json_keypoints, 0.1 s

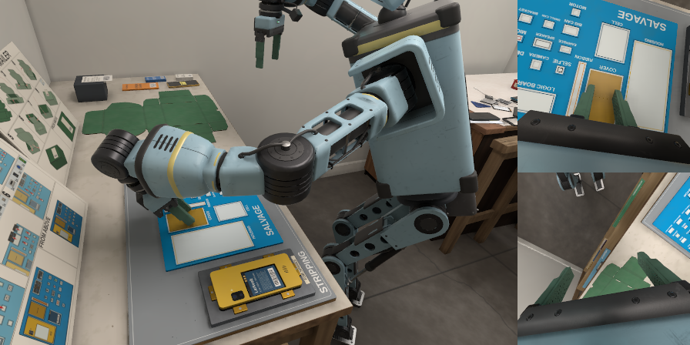R 425 77 271, 0 0 -100, 0 100 0, 110. L 401 558 33, -38 -38 -84, -71 70 0, 32. Base. Camera 50 990 518, 32 -77 -56, -91 -42 5
{"right": {"points": [424.8, 77.0, 391.3, 424.9, 12.0, 271.3, 425.0, 142.0, 271.3]}, "left": {"points": [446.7, 603.9, 134.5, 382.7, 576.1, 33.5, 419.6, 539.7, 33.5]}, "base": [0.0, 0.0, 0.000]}

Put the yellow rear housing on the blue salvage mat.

{"left": {"points": [446.7, 603.8, 136.1, 379.9, 578.8, 35.0, 422.5, 536.8, 35.0]}, "base": [0.1, -0.1, 0.000]}
